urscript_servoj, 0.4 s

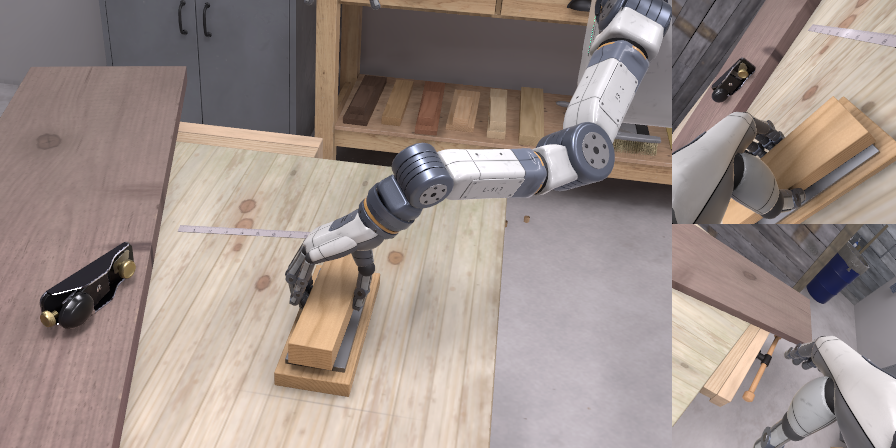R joints 106 10 -83 77 -111 88 -114, 531 32 1133, 0 0 -100, 100 0 0, 96, tips 15 -12 123, 21 106 124, 4 106 125, -13 107 122, -28 104 102. L joints 24 57 19 54 60 -72 -47, 425 592 914, 0 11 -99, -100 6 1, 49, tips 15 -15 125, 20 -78 125, 4 -78 125, -13 -78 122, -28 -87 110. Torso joints 591. Camera 256 1489 1598, 16 -83 -53, -98 -20 3
servoj([1.8461, 0.1760, -1.4507, 1.3447, -1.9379, 1.5382, -1.9890]) # right
rq_move(0) # right
set_thumb([0.015, -0.012, 0.123]) # right
set_index([0.021, 0.106, 0.124]) # right
set_middle([0.004, 0.106, 0.125]) # right
set_ring([-0.013, 0.107, 0.122]) # right
set_little([-0.028, 0.104, 0.102]) # right
servoj([0.4146, 0.9986, 0.3233, 0.9418, 1.0407, -1.2574, -0.8236]) # left
rq_move(126) # left
set_thumb([0.015, -0.015, 0.125]) # left
set_index([0.020, -0.078, 0.125]) # left
set_middle([0.004, -0.078, 0.125]) # left
set_ring([-0.013, -0.078, 0.122]) # left
set_little([-0.028, -0.087, 0.110]) # left
set_torso([0.591])

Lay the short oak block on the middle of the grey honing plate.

servoj([0.3986, 0.9898, 0.3314, 0.9470, 1.0406, -1.2429, -0.8268]) # left
rq_move(164) # left
set_thumb([0.014, -0.036, 0.120]) # left
set_index([0.020, -0.067, 0.124]) # left
set_middle([0.004, -0.071, 0.124]) # left
set_ring([-0.013, -0.075, 0.121]) # left
set_little([-0.028, -0.088, 0.110]) # left
